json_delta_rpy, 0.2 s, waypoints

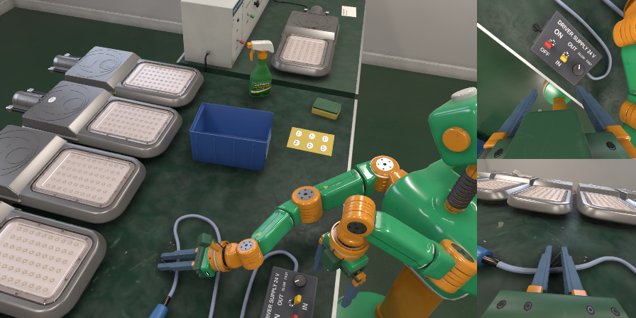R 648 -294 14, 72 -57 -40, -61 -79 2, 18. L 380 -9 135, 0 0 -100, 0 -100 0, 80. Camera 765 233 878, -37 -61 -70, -87 49 3

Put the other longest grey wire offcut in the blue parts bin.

{"right": {"position": {"x": 5.0, "y": 2.0, "z": -0.1}, "rotation": {"roll": -0.2, "pitch": -0.4, "yaw": 1.5}}, "left": {"position": {"x": 0.1, "y": -0.1, "z": -0.4}, "rotation": {"roll": 0.0, "pitch": 0.1, "yaw": 0.0}}}
